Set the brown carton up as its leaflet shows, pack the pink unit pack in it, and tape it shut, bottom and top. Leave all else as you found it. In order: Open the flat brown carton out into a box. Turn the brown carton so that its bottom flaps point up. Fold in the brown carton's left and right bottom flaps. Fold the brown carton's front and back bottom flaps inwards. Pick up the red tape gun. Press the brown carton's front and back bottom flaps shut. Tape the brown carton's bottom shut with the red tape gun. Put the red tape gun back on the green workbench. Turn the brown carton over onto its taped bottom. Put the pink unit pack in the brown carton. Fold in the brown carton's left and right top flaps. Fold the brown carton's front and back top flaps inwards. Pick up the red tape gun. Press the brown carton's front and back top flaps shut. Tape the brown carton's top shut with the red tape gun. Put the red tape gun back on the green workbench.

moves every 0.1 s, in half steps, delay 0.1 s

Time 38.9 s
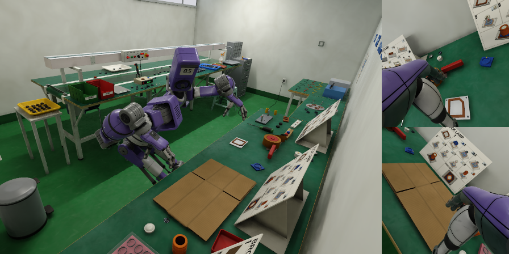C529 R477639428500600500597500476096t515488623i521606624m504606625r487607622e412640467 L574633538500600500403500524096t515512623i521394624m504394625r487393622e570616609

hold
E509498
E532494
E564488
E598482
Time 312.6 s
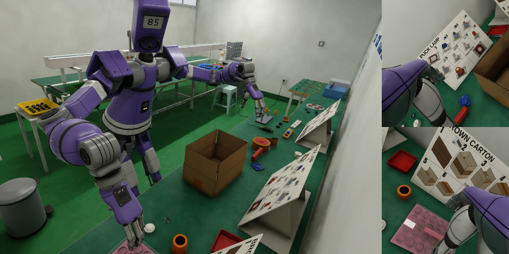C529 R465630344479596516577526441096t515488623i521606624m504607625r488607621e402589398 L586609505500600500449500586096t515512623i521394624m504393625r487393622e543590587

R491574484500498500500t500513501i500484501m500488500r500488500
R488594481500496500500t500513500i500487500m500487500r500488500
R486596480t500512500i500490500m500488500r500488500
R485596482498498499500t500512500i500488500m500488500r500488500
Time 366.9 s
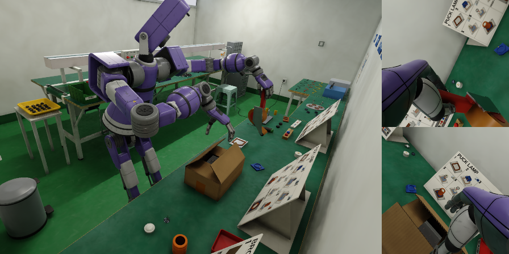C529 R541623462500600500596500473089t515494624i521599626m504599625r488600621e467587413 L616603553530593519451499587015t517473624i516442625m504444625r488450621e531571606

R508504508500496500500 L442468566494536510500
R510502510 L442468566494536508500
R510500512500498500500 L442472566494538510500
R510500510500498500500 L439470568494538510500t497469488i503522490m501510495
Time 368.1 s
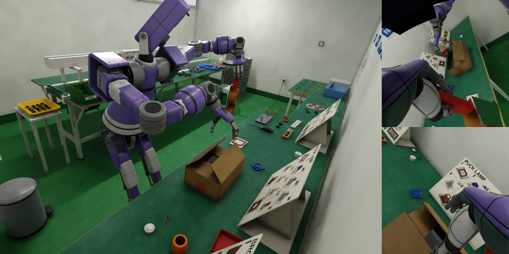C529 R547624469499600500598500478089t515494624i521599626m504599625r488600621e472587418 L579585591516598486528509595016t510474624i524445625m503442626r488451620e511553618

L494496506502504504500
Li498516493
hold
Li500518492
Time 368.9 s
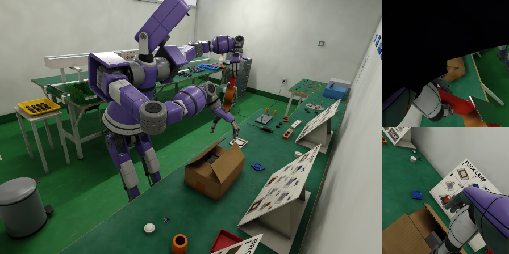C529 R548624469500600500598500479089t515494624i521599626m504599625r488600621e473587418 L576584594513598485534510593016t512474624i523444625m503442626r488452620e511553617

B508482473
Lt505468488i500518492 B511476464
B514470456
B515466450
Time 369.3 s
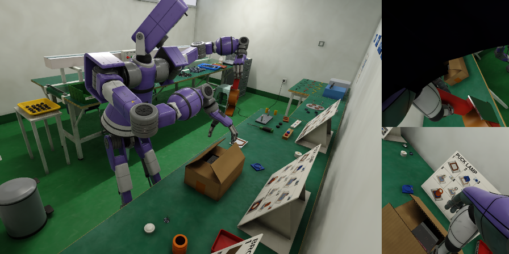C529 R542624455500600500596500472089t515494624i521599626m504599625r488600621e464587409 L579584578512598484541510591016t513474624i521443625m503443625r488452620e517553605

Lt505468488i496515494m502512494 B515465448
B515465447
L496496499 B515468452
Li496517492 B514471456
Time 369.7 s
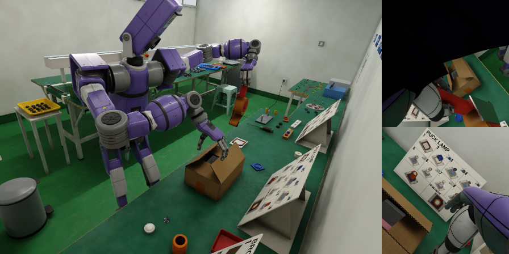C529 R528624424500600500591500458089t515494624i521599626m504599625r488600621e443587391 L583584540509598482554510584016t515474624i524443626m505442625r488452620e525553577

B511476463
B508482473
B505489484
Li501519492
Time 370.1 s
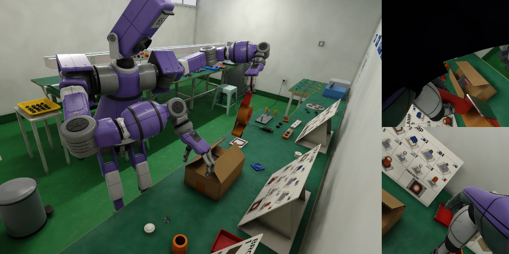C529 R514624403500600500586500448089t515494624i521599626m504599625r488600621e426587380 L581584513507598482563510577016t516474624i519442625m505444625r488452620e528553556

hold
hold
Li497517493
hold
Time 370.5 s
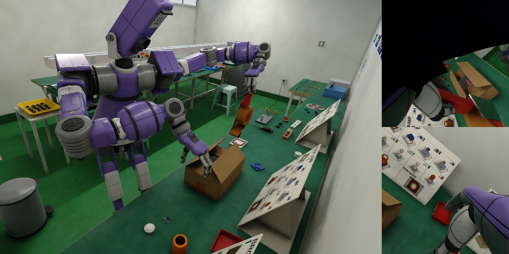C529 R513624403500600500585500448089t515494624i521599626m504599625r488600621e425587379 L581584511507598481563510577016t515474624i524443625m505443625r488452620e528553554

hold
hold
hold
E500498
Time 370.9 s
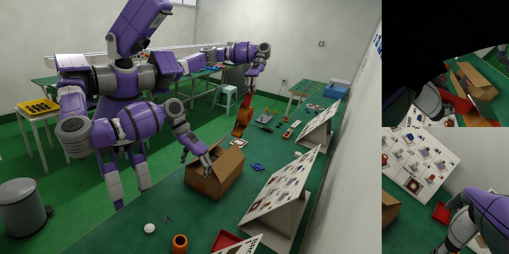C529 R513624402500600500585500447089t515494624i521599626m504599625r488600621e425587379 L581584511507598481563510577016t515474624i521442626m505443625r488452620e528553554

E500491
E500486
hold
hold
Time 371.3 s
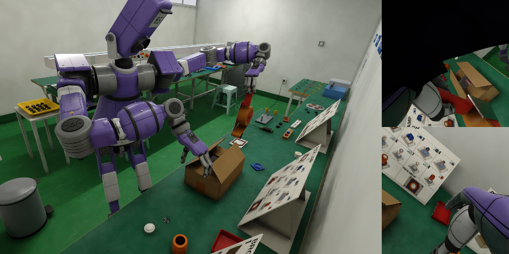C529 R513624402500600500585500447089t515494624i521599626m504599625r488600621e425587379 L581584511507598481563510577016t515474624i521442626m505443625r488452620e528553554

hold
hold
hold
hold
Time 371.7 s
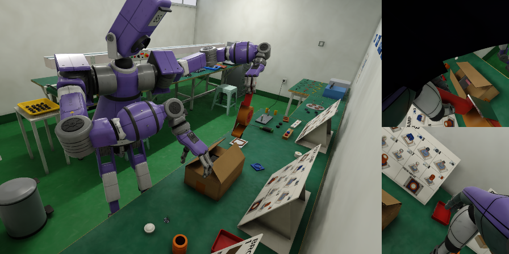C529 R513624402500600500585500447089t515494624i521599626m504599625r488600621e425587379 L581584511507598481563510577016t515474624i521442626m505443625r488452620e528553554

hold
R518508538510502491500 L497506497
R535514577522504483500 L496514493
R544518599527504479500 L496518493
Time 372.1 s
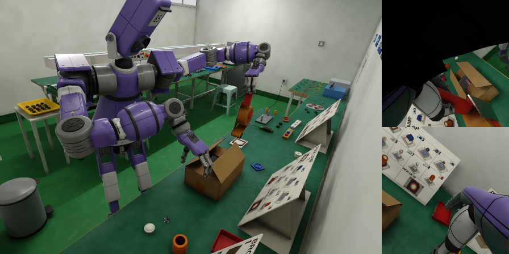C529 R514624405503600502585499447089t515494624i521599626m504599625r488600621e426588380 L581585511507598481563510577016t515474624i521442626m505443625r488452620e528553554

R545518597526504477500 L498518492501500497500
R544520593524506478500e528546537 L495518491
R540522588524506478500e527544538 L493522490
R533530573519504481500 L491534486
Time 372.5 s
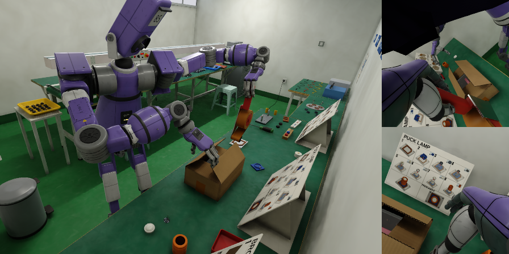C529 R524628426518596521582497443089t515494624i521599626m504599625r488600621e433598388 L580589509508598482564509577016t515474624i521442626m505443625r488452620e527553555

R523544554515502487500t500504500i500498500m500497500r500497500 L490544482501500497500
R515554533510500491500t500506500i500496500m500495500r500495500 L488546483503500497500
R504558513t500506500i500496500m500495500r500495500 L489538485
R501556502t500504500i500496500m500495500r500496500 L490528488
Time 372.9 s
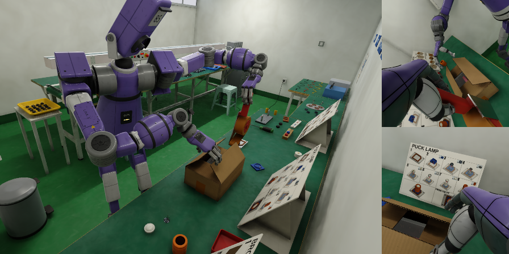C529 R530637439528591531581495442083t515498624i521597626m504596625r488597621e435608394 L578598506509598483564507577016t515474624i521442626m505443625r488452620e526554557

R500550500t500503500i500499500m500499500r500497500 L493520490
R498548501t500508501i500497500m500498500e490518507 L493522490501502497500
R498548501t500508501e491516505 L491526486
R497548499i500496500m500497500e492516507 L489530485501504497500
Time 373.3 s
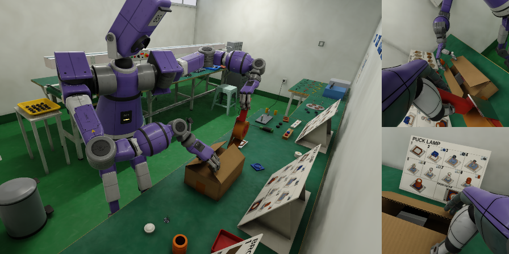C529 R530647439529591531581495442075t516503624i521593626m504593625r488594621e433613397 L577604503509598484564507576016t515474624i521442626m505443625r488452620e525554557

R497546499t499503500 L489530485
R497534499t499499500m500499500 L493518490502502499500
Rt498497500
Rt498495500i500501500m500501500
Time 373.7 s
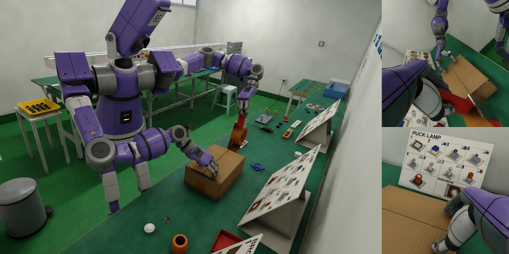C529 R530653439529590531581494442064t517510625i521589626m504590625r489592621e431616398 L575610500510598484566505575016t516474624i521442626m505443625r488452620e526555557

Rt498494500
hold
Ri500501500
Rt498494499 L502498499t504468488i499518492m499512493
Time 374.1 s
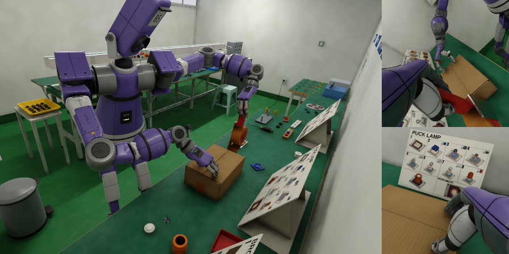C529 R530654439529590531581494442066t517509625i521590626m504591625r489591621e431616398 L575610500510598485566505575016t515474624i521442626m505443625r488452620e526555557

hold
L502498499
Li497516493m501510495
hold
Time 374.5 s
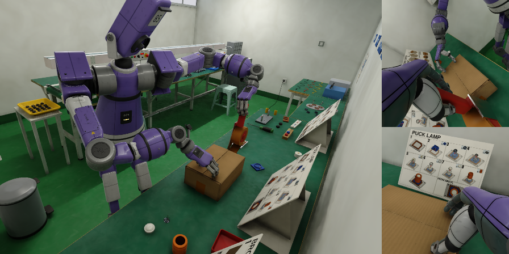C529 R530654439529591531581494442069t517507625i521591626m504591625r489591621e431616398 L575610500510598485566505575016t516474624i524443626m503444624r488452620e526555557

hold
L496496493495500504500
L493496485490502509500t502468488i498518492
L493496485487502512500
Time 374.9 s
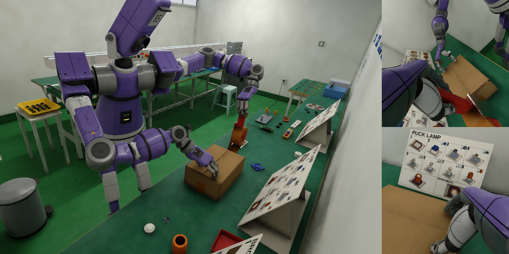C529 R530654439529591531581494442069t517507624i521591626m504591625r489591621e431616398 L574610500509598483566507575016t517474624i522442626m503444625r488452620e526555557

L495498489485502513500
L498498494483502514500
L501498497482500516500
L502500499482500516500
